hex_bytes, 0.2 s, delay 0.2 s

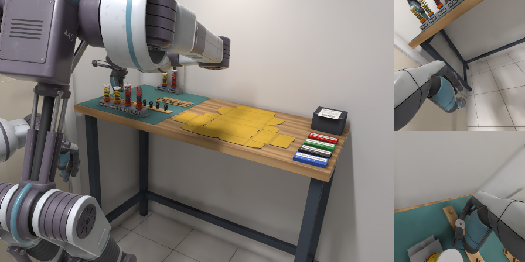R -353 470 1580, 0 100 1, -11 0 99, 12, tips 24 34 133, 26 79 135, 9 54 86. L -442 645 1131, 0 100 0, -19 0 -98, 20, tips 22 -38 153, 30 -78 154, 6 -78 154. Base. Camera 1333, 2 36 93, 100 -6 0

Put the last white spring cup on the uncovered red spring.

7F980876C800800800EE68008008008008008008008067EE800800800800800800D49800800800800800800800800800800800800
